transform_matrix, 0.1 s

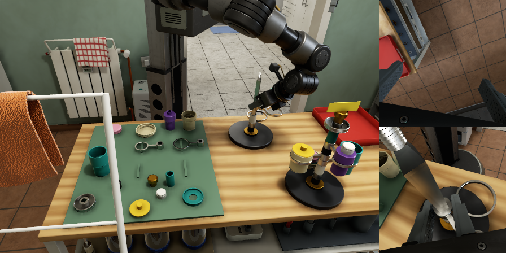R 428 -253 142, -65 28 -70, 39 92 0, 25. L 563 263 392, 0 0 -100, 0 100 0, 110. Base. Camera 636 -1102 647, -40 71 -58, 87 49 0
right matrix: -0.646 0.395 -0.653 0.428 0.278 0.919 0.280 -0.253 0.711 -0.001 -0.704 0.142; gripper: 0.025
left matrix: -1.000 -0.001 -0.001 0.563 -0.001 1.000 0.000 0.263 0.001 0.000 -1.000 0.392; gripper: 0.110
base: 0.000 0.000 0.000

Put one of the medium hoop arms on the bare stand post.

right matrix: -0.648 0.395 -0.651 0.428 0.279 0.919 0.279 -0.252 0.709 -0.001 -0.706 0.125; gripper: 0.000
left matrix: -1.000 -0.001 -0.001 0.563 -0.001 1.000 0.000 0.264 0.001 0.000 -1.000 0.393
base: 0.000 0.000 0.001
